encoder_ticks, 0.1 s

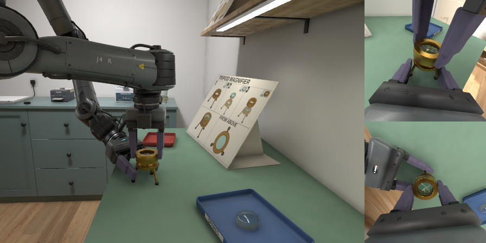R joints 5 6 -20 86 -78 -83 -151, 354 -102 79, 0 0 -100, 93 -37 0, 59. L joints 25 16 -104 61 27 10 -137, 348 -91 28, 43 -83 -37, -89 -46 0, 65. Torso joints 677. Base. Camera 218 -729 317, 34 91 -23, 94 -34 2
2100,2112,1824,3027,1157,1106,334,59,2334,2229,870,2746,2353,2163,495,65,677,0,0,2048

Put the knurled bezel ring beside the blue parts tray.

2096,2108,1831,3032,1160,1098,327,47,2333,2227,870,2740,2349,2163,496,54,677,0,0,2048
